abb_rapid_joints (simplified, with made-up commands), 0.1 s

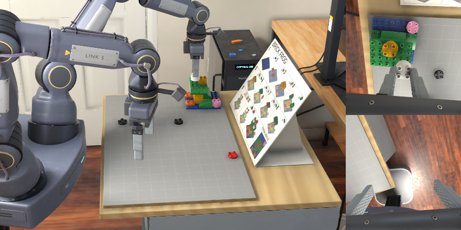R joints -21 15 -3 96 -19 76 24, 422 -160 287, 0 0 -100, 0 -100 0, 110. L joints 33 33 -7 69 -13 66 -22, 450 557 150, 0 0 -100, 21 -98 0, 25. Torso joints 467. Base. Camera 689 -1326 1031, -15 86 -49, 99 17 1
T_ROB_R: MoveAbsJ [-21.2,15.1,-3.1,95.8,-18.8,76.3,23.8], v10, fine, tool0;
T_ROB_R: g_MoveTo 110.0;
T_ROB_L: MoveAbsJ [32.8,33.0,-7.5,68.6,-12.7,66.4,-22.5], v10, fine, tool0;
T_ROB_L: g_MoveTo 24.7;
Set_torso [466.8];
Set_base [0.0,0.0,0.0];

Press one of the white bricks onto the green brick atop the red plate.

T_ROB_L: MoveAbsJ [32.8,33.0,-7.6,68.7,-12.7,66.3,-22.2], v10, fine, tool0;
T_ROB_L: g_MoveTo 0.0;
Set_base [0.0,-0.1,0.0];
